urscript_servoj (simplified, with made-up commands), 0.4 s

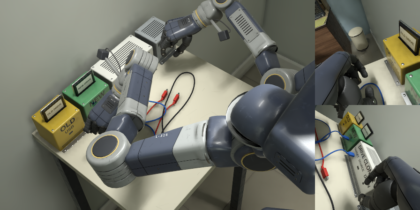R joints -39 50 52 67 14 -82 -78, 603 41 97, 21 25 -95, 35 88 31, 11, tips 15 29 124, 15 66 125, 6 43 74, -10 40 66, -21 39 59. L joints 45 73 -96 86 38 -108 150, 524 353 84, 29 12 -95, 27 -96 -4, 10, tips 18 -29 106, 18 -65 108, 6 -44 74, -10 -40 66, -21 -39 59. Torso joints 569. Base. Camera -226 610 1112, 53 -32 -78, -59 -80 -7
right: servoj([-0.6755, 0.8774, 0.9140, 1.1769, 0.2454, -1.4236, -1.3527])
right: rq_move(226)
right: set_thumb([0.015, 0.029, 0.124])
right: set_index([0.015, 0.066, 0.125])
right: set_middle([0.006, 0.043, 0.074])
right: set_ring([-0.010, 0.040, 0.066])
right: set_little([-0.021, 0.039, 0.059])
left: servoj([0.7909, 1.2688, -1.6678, 1.4927, 0.6547, -1.8851, 2.6143])
left: rq_move(228)
left: set_thumb([0.018, -0.029, 0.106])
left: set_index([0.018, -0.065, 0.108])
left: set_middle([0.006, -0.044, 0.074])
left: set_ring([-0.010, -0.040, 0.066])
left: set_little([-0.021, -0.039, 0.059])
set_torso([0.569])
set_base([0.000, 0.000, 0.0000])

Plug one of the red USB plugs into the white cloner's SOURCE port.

right: servoj([-0.9026, 0.8706, 0.8654, 1.2530, -0.1732, -1.3077, -0.7660])
right: rq_move(227)
right: set_middle([0.006, 0.043, 0.073])
right: set_little([-0.021, 0.039, 0.060])
left: servoj([0.8734, 1.2856, -1.6898, 1.5157, 0.6499, -1.8437, 2.5751])
left: rq_move(227)
left: set_middle([0.006, -0.043, 0.074])
set_torso([0.567])
set_base([0.000, 0.000, 0.0001])
